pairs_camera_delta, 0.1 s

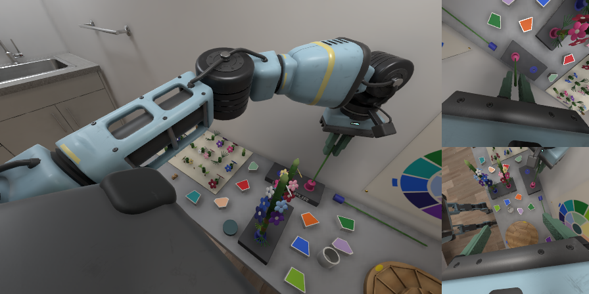R 366 29 166, -29 47 83, 71 -48 52, 110. L 311 10 470, 0 74 67, -97 -16 17, 14. Base. Head 44 42. Camera 521, 0 -74 -67

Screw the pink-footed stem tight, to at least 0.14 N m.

R: position x=+0 y=+0 z=+0 | L: rotation rx=+0.0 ry=-12.2 rz=-11.1 | base forward=+0 left=+0 turn_left=+0.0
